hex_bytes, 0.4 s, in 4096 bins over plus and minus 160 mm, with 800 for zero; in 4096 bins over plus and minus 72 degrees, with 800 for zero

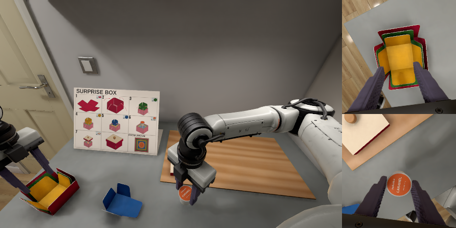R 48 458 233, 0 100 0, 66 1 -75, 50. L -433 431 261, 0 100 0, 38 0 92, 59. Base. Camera 550, 0 56 83, 100 0 0

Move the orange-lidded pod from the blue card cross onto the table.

87386C9D17FF8047AE9EC8008008008008008008AA800800800
